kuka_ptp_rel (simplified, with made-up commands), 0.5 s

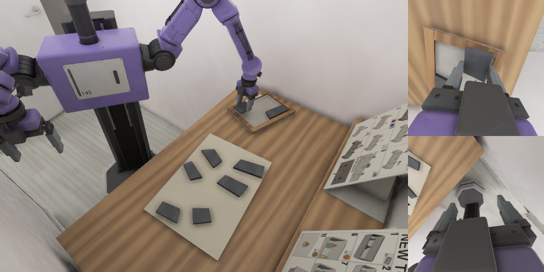R joints 159 26 37 105 -8 -90 68, 446 -155 1073, 0 0 -100, 0 -100 0, 94. L joints 170 30 -71 119 10 -35 -134, 178 599 846, 1 -1 -100, -93 -37 0, 54. Torso joints 685. Base. Camera 953 143 1564, -65 21 -73, 30 95 2

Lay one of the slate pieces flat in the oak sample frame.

R: PTP_REL {A1 -0.01, A2 0.00, A3 0.00, A4 0.08, A5 -0.07, A6 0.10, A7 0.01}
L: PTP_REL {A1 -1.63, A2 1.86, A3 -1.14, A4 -1.60, A5 3.53, A6 0.58, A7 -6.13}
L: GRIP(44.2)
